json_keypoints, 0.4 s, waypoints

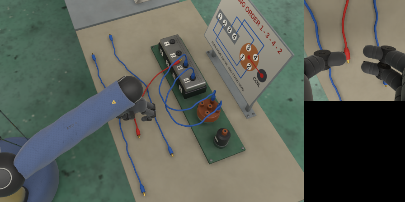R 38 -835 100, 14 -13 -98, 8 -99 14, 25, tips 0 -25 159, 15 23 160, -15 23 160. Base. Camera -581 -921 1251, 52 2 -85, 3 -100 -1
{"arm": {"points": [21.8, -819.9, 217.4, 36.4, -812.8, 96.4, 39.8, -857.7, 102.7], "thumb": [0.0, -24.9, 158.8], "index": [15.2, 23.1, 160.1], "middle": [-15.2, 23.1, 160.4]}, "base": [0.0, 0.0, 0.000]}

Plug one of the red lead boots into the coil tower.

{"arm": {"points": [18.6, -824.0, 163.2, 14.4, -805.5, 42.5, 24.2, -849.8, 44.0], "thumb": [0.0, -23.3, 158.3], "index": [15.2, 22.0, 159.6], "middle": [-15.2, 22.1, 159.9]}}
